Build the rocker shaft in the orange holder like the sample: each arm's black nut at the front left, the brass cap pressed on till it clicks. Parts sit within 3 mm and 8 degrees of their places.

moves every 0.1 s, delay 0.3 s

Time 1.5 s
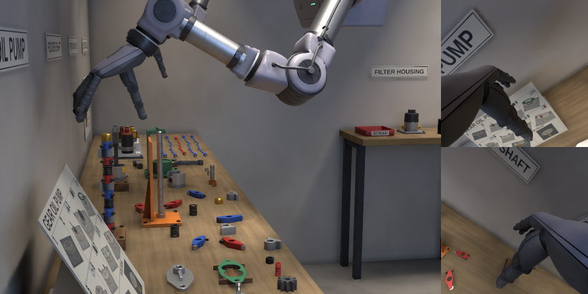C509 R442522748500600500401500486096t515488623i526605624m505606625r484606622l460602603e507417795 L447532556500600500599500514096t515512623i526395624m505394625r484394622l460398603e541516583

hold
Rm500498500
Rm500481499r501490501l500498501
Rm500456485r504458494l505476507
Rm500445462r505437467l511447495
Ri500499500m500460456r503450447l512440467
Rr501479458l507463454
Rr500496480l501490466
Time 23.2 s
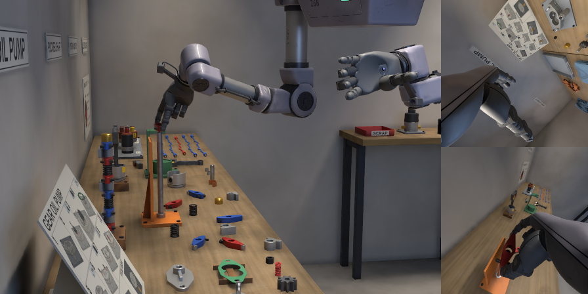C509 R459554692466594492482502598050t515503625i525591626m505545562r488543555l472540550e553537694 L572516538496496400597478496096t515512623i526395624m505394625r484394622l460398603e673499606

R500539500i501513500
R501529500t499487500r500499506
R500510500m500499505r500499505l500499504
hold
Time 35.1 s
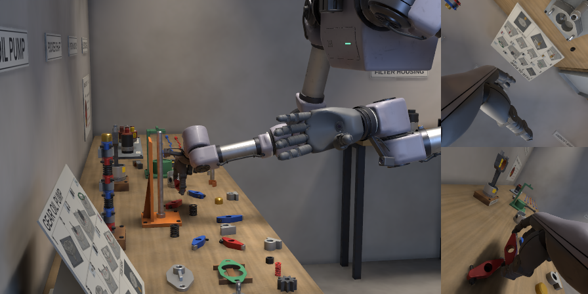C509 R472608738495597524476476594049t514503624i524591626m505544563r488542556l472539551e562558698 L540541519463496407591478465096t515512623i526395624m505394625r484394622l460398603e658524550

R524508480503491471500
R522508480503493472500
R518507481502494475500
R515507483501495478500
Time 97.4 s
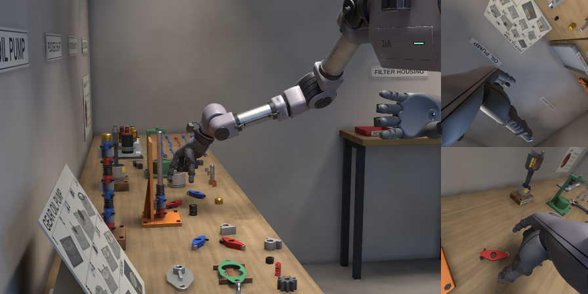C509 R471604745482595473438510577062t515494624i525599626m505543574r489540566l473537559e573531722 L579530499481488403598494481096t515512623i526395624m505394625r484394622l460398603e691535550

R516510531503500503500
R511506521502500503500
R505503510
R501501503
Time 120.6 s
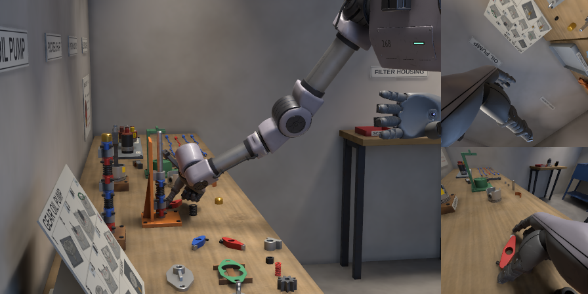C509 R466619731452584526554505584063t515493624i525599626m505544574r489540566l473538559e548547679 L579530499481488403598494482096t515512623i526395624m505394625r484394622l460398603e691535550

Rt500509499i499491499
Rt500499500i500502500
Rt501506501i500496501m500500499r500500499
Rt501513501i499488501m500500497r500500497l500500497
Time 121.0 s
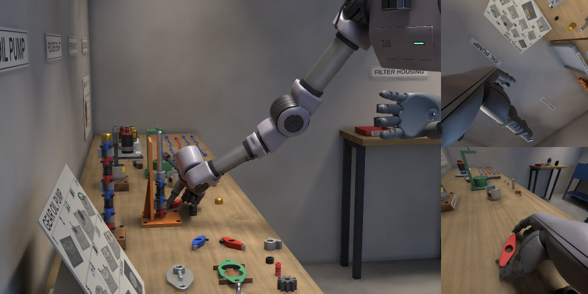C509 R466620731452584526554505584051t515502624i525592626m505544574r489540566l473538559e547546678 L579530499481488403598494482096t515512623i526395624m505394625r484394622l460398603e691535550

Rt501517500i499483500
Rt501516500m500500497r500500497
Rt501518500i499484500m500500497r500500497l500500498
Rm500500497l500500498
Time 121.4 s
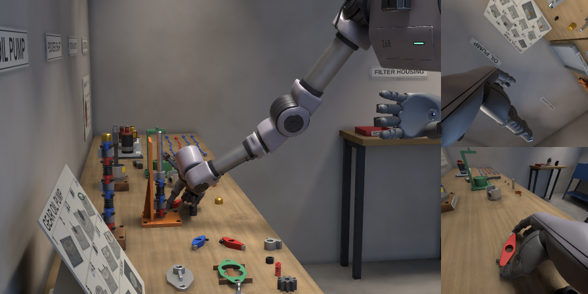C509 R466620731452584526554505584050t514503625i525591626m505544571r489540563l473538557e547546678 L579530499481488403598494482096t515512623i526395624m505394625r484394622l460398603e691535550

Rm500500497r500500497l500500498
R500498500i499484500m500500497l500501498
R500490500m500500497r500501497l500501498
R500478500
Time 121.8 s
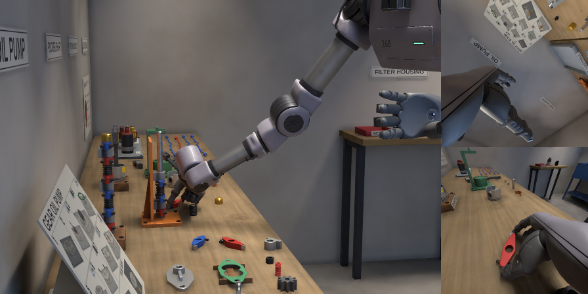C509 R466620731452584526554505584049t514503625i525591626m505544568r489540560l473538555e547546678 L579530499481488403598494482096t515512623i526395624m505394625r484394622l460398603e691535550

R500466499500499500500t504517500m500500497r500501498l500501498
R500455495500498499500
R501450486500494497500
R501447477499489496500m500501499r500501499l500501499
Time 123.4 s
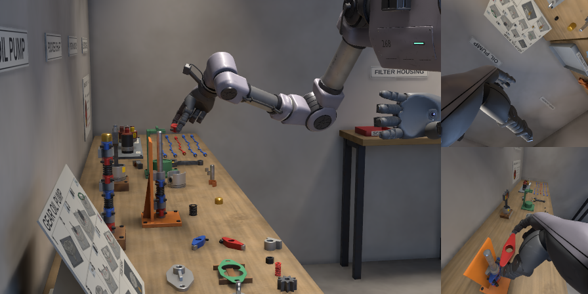C509 R469553696449585487482505598050t514503625i525591626m505545562r488542556l472540550e568546703 L579530499481488403598494482096t515512623i526395624m505394625r484394622l460398603e691535550

hold
hold
hold
hold
hold
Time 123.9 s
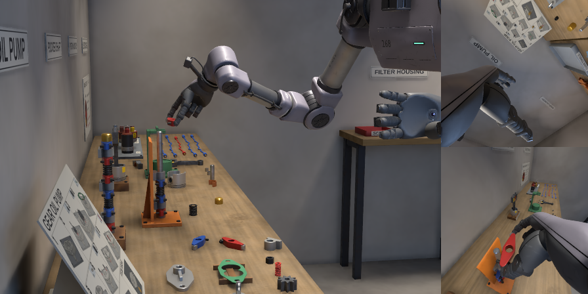C509 R468551694448584484478505597050t514503625i525591626m505545562r488542556l472540550e568545704 L579530499481488403598494482096t515512623i526395624m505394625r484394622l460398603e691535550

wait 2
R491502498500501501500
R482504496500503501500
R480505495500503501500
R483504496501502501500
R490505499
R494507499
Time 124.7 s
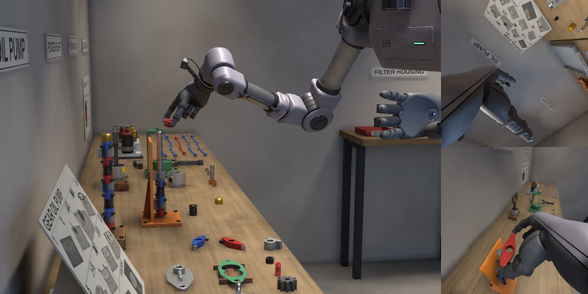C509 R464552693448584484479505598050t514503625i525591626m505545562r488542556l472540550e565547699 L579530499481488403598494482096t515512623i526395624m505394625r484394622l460398603e691535550

R498510500
R499514500
R501520500
R500527500
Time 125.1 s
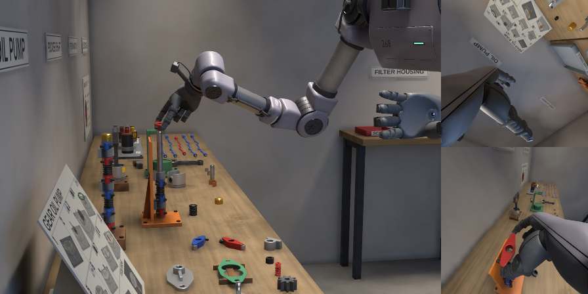C509 R459555692447583486481504598050t514503625i525591626m505545562r488542556l472540550e562549692 L579530499481488403598494482096t515512623i526395624m505394625r484394622l460398603e691535550

R500537500
R500545500
R500543500
R500535500
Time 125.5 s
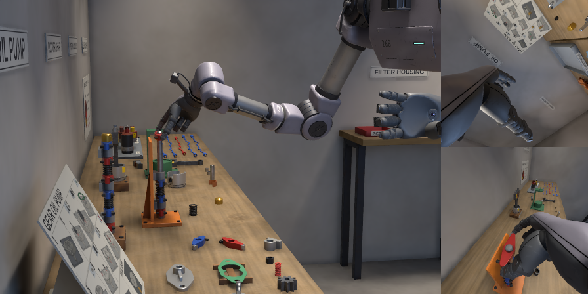C509 R459564692447583486481504598050t514503625i525591626m505545562r488542556l472540550e566552689 L579530499481488403598494482096t515512623i526395624m505394625r484394622l460398603e691535550

R500524500
R500516500t502513500i499488500
R500508500t501504500i500496500
Rt500499500i500501500
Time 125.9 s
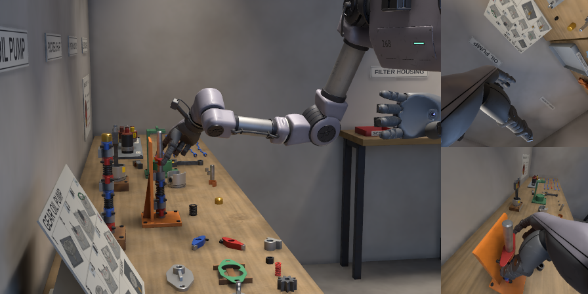C509 R459581692447583486481504598050t514503625i525591626m505545562r488542556l472540550e570554685 L579530499481488403598494482096t515512623i526395624m505394625r484394622l460398603e691535550

hold
Rt500499500
Rt500499500i500500501
Rt500497500i500502500
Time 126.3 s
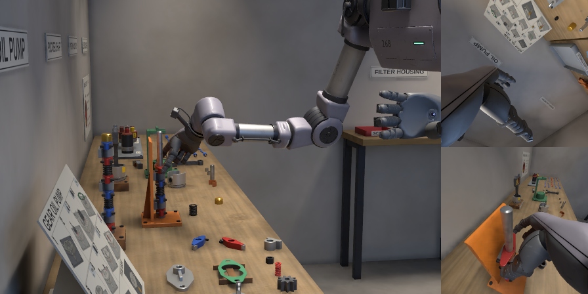C509 R459584692447583486481504598052t514502624i525593626m505545562r488542556l472540550e570555685 L579530499481488403598494482096t515512623i526395624m505394625r484394622l460398603e691535550

Rt500492500i500507500m500499503r500499503l500499502
Rt501493500m500499506r500498506l501498505
Ri500503500r500497506l501498506
Ri500499500m500500506r500499506l500498505
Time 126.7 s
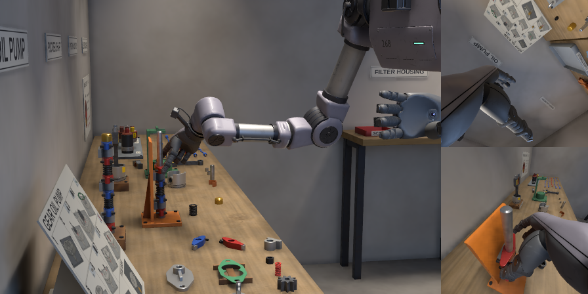C509 R459584692447583486481504598058t514497625i525597626m505544563r488542556l472540551e570555685 L579530499481488403598494482096t515512623i526395624m505394625r484394622l460398603e691535550

Rm500500506r500500504l500499504
Rm500500505r500500503
Rr500500502
hold
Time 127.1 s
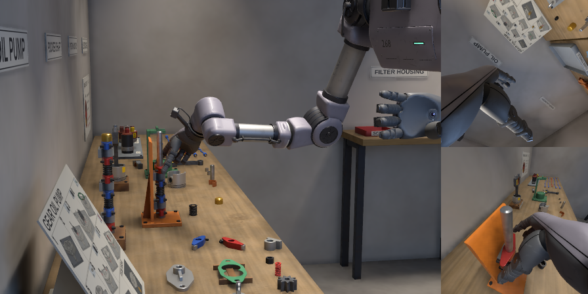C509 R459584692447583486481504598063t515493624i525599626m505544571r489540564l473537558e570555685 L579530499481488403598494482096t515512623i526395624m505394625r484394622l460398603e691535550

R502500500i500501500l500500501
R509496501
R518492503
R526493507500501500500
R530499510499503499500t500502500
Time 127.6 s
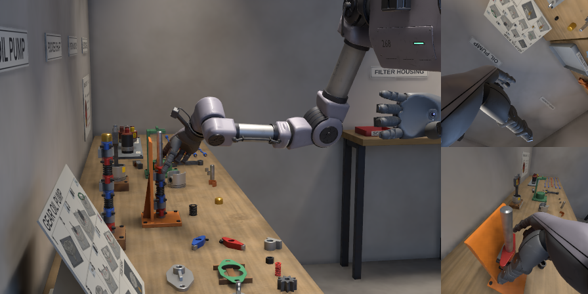C509 R459584692447583486481504598064t515493624i525600626m505544574r489540566l473537559e571555686 L579530499481488403598494482096t515512623i526395624m505394625r484394622l460398603e691535550

R530516516499506497500t500505500i500497500
R528532521500508495500t500508500i499493500
R526539523500509495500t500510500i499491499
R523536521500508496500t500510500i499491499
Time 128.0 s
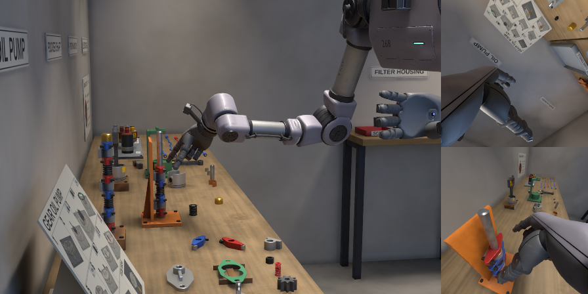C509 R471582696447584487484505599062t515494625i525600626m505544574r489540566l473537560e581554694 L579530499481488403598494482096t515512623i526395624m505394625r484394622l460398603e691535550

R517526516500506497500t500511500i499491500
R512518510500505498500t500511500i499491500
R505509505t500510500i499490500
Rt500508500i499489500
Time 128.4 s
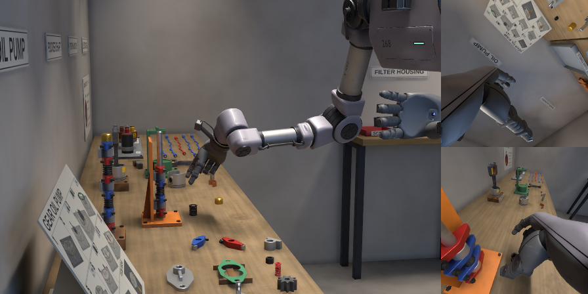C509 R481598705451587493496506600045t515506625i524589626m505544574r489540566l473537560e587553696 L579530499481488403598494482096t515512623i526395624m505394625r484394622l460398603e691535550

Rt500500499i500497500
R500499500t500506499i499493499m500500498r500500498l500501498
Rt500498500i500498500m500500501r500500501l500501500
R500499500t500502500i500498500m500500501r500500501 L500499500
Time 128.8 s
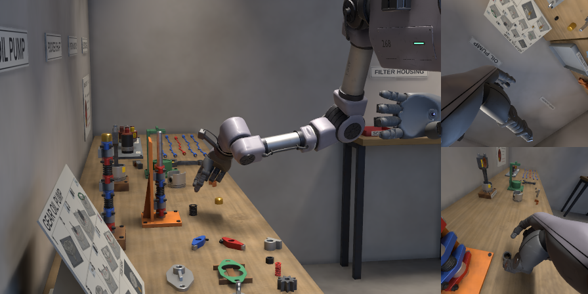C509 R483601707452588495500506600027t515518625i523576626m505544574r489540566l473537560e588553696 L579530499481488403598494482096t515512623i526395624m505394625r484394622l460398603e691535550

R500495500t500503500i500497500m500500501r500500501l500500501e500494501 L500495500e500495500
R500487500t500499500i500499500e500486500 L500487500e500487500
R500479500t500500501i500501500e500479501 L500479500e500480500
R500474500i500502500e499477502 L500474500e499479502
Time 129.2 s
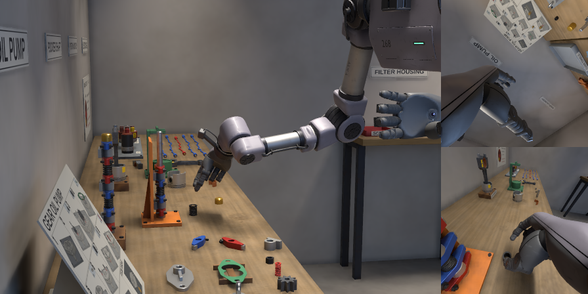C509 R483601707452588495500506600025t515518624i523573626m505544574r489540566l473538559e588553696 L579530499481488403598494482096t515512623i526395624m505394625r484394622l460398603e691534550

R500473500t500501500e499477503 L500473500e499479502
R500477500e499478501 L500477500e500479501
R500479500e500478500 L500479500e500479500
R500480499e500479500 L500480500e500479500
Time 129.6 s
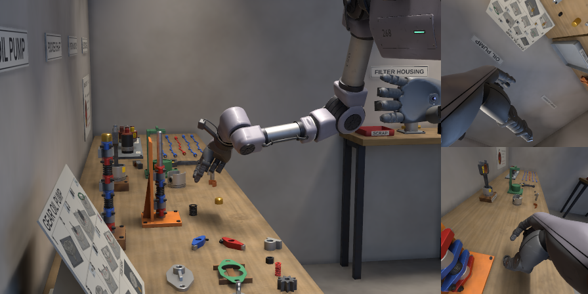C509 R483593707452588495500506600024t515519625i523573626m505544574r489540566l473538560e588546697 L579522499481488403598493482096t515512623i526395624m505394625r484394622l460398603e691528550

R500481500e500480500 L500480500e500479500
R500480500e500479500 L500479500e500479500
R500483500e500480499 L500483500e500479498
R500488500e500483497 L500489500e501481497
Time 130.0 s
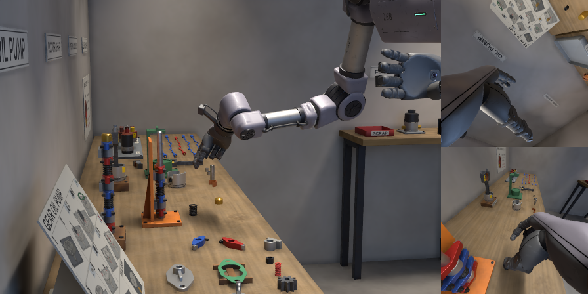C509 R483582707452588495500506600024t515520624i523573625m505544574r489540566l473538560e588535697 L579512499481488403598494482096t515512623i526395624m505394625r484394622l460398603e691517551

L500496500
hold
R500500500
hold
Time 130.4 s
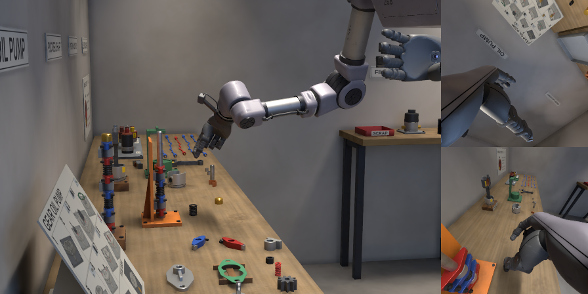C509 R483576707452588495500506600024t515520624i523573625m505544574r489540566l473538560e588528696 L579505499481488403598494482096t515512623i526395624m505394625r484394622l460398603e691510550

hold
R499510500500502498500
R498523500500504496500
R496537499499507495500
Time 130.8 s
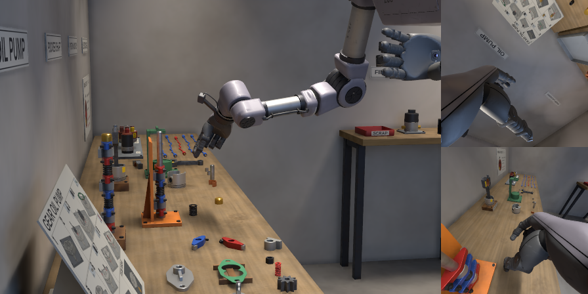C509 R483576707452588495500506600024t515520624i523573625m505544574r489540566l473538560e588528696 L579506499481488403598494482096t515512623i526395624m505394625r484394622l460398603e691510550

R495546500500509494500
R495549500500510493500
R496547499500509493500
R497536500501507494500
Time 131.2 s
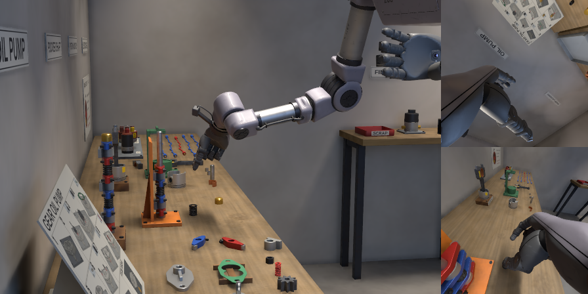C509 R482590707458591499509506599024t515520624i523573625m505544574r489540566l473538560e581532687 L579506499481488403598494482096t515512623i526395624m505394625r484394622l460398603e691510550

R499524500501505496500
R500512500
hold
hold
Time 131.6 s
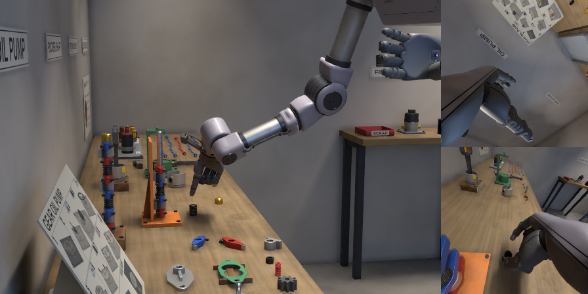C509 R481605707465594503520504598024t515520624i523573625m505544574r489540566l473538560e571532678 L579505499481488403598494482096t515512623i526395624m505394625r484394622l460398603e691510550

hold
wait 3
R499508500
R499515500
R500518500
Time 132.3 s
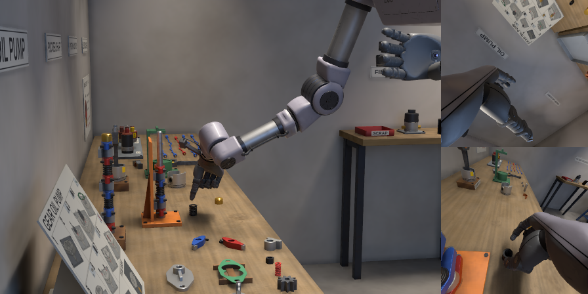C509 R481607707466594503521504598024t515520624i523573625m505544574r489540566l473538560e568532676 L579505499481488403598494482096t515512623i526395624m505394625r484394622l460398603e691510550

R500517500
R500515500
R499511500t500502500i500499500
R500507500t500505500i500495500
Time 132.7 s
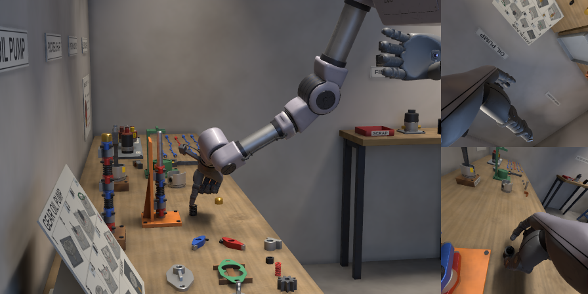C509 R481613707466594503521504598024t515520624i523573625m505544574r489540566l473538560e564531673 L579505499481488403598494482096t515512623i526395624m505394625r484394622l460398603e691510550

R500502500t500509500i499492500
Rt500510500i499490500
Rt500501500i500499500
Rt500505499i499494499m500500499r500500499l500500499
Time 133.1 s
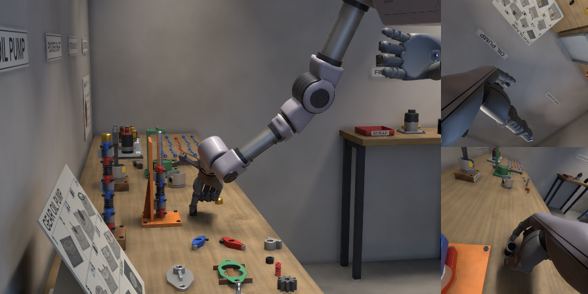C509 R481617707466594503521504598019t515523624i523570626m505544574r489540566l473538560e561530671 L579505499481488403598494482096t515512623i526395624m505394625r484394622l460398603e691510550

Rt501510497i499489497m500500497r500500497l500500497
Rt501515496i499486495
Rm500500497r500500497l500500498
Rt502514496i499487496m500500497r500500497l500500498
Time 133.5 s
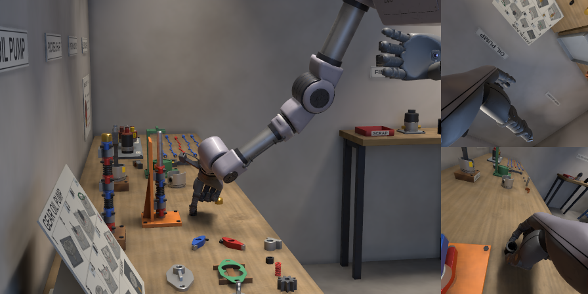C509 R481617707466594503521504598011t515528624i522565626m505544574r489540566l473538559e561530671 L579505499481488403598494482096t515512623i526395624m505394625r484394622l460398603e691510550

Rt503514496m500500497r500500497l500500498
Rm500500497r500500497l500500498
Rm500500497r500501497l500500498
R500498500
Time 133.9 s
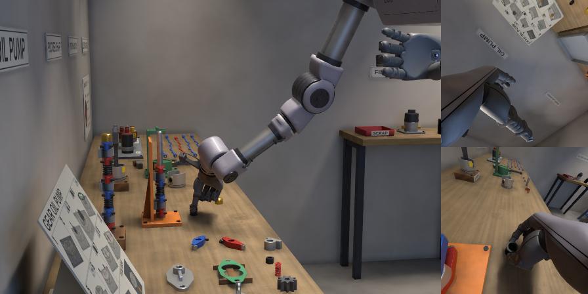C509 R481617707466594503521504598008t514530624i522563625m505544569r489540562l473538556e561530671 L579505499481488403598494482096t515512623i526395624m505394625r484394622l460398603e691510550

R500489500m500500497r500501498l500501498
R500477500
R499463500t504513496m500501498r500501498l500501498
R497451497
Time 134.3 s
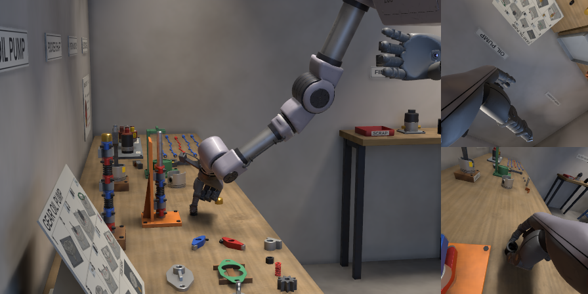C509 R481617707466594503521504598008t514530624i522563625m505544566r488541558l473538554e562530672 L579505499481488403598494482096t515512623i526395624m505394625r484394622l460398603e691510550

R493443492501498499500
R489440488501496499500
R487437485501495499500
R487438484500495499500
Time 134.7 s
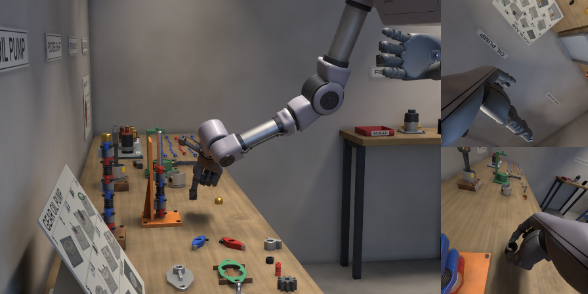C509 R481603707466594503521504598009t515530624i522563625m505545564r488542556l472539552e569532677 L579505499481488403598494482096t515512623i526395624m505394625r484394622l460398603e691510550

R487438484500495500500
R486437484500495500500
R484443484500495500500
R481452485499495500500
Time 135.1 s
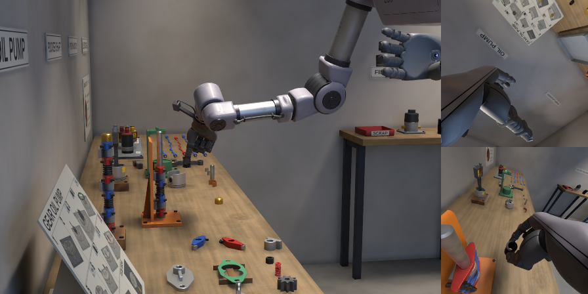C509 R476577701467594502514503599009t515530624i522563625m505545564r488542556l472539551e570531681 L579505499481488403598494482096t515512623i526395624m505394625r484394622l460398603e691510550

R482468488499496501500
R486481491499497501500
R493492495
hold
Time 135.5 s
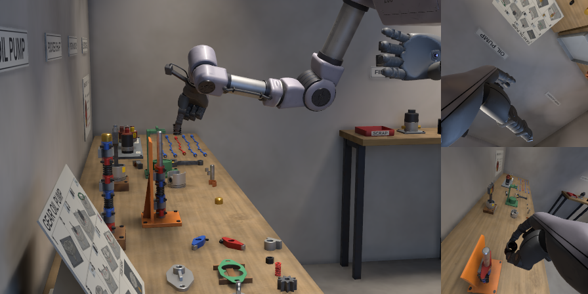C509 R470553694467594499507503600009t515530624i522563625m505545564r488542556l472539551e563529680 L579505499481488403598494482096t515512623i526395624m505394625r484394622l460398603e691510550

R499500500
hold
hold
hold
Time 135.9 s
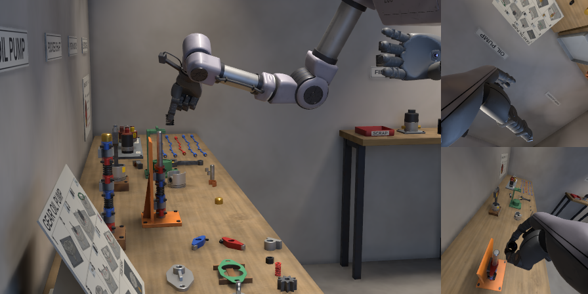C509 R466548692466594498504504600009t515530624i522563625m505545564r488542556l472539551e558528678 L579505499481488403598494482096t515512623i526395624m505394625r484394622l460398603e691510550

hold
R491502498501499500500
R483505496502499500500
R481505496
R487505498501500500500
R493507499
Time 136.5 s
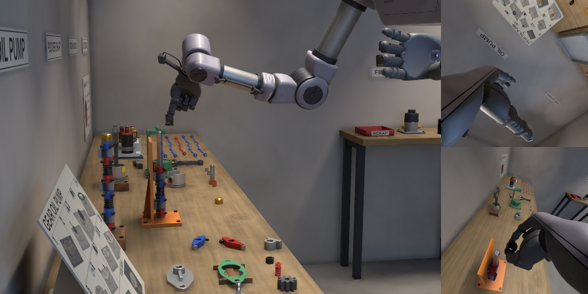C509 R463549691466594498504503600009t515530624i522563625m505545564r488542556l472539551e556527675 L579506499481488403598494482096t515512623i526395624m505394625r484394622l460398603e691510550

R497510499
R499514500
R500518500t502513497i499486495m500500499r500501500l500501499
R501529500
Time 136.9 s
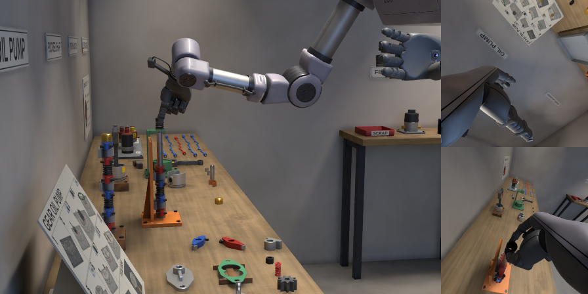C509 R458551691466594499504502600009t515530624i522563625m505545564r488542556l472539551e553526672 L579505499481488403598494482096t515512623i526395624m505394625r484394622l460398603e691510550

R501539500
R501542500
R500537500
R500528500
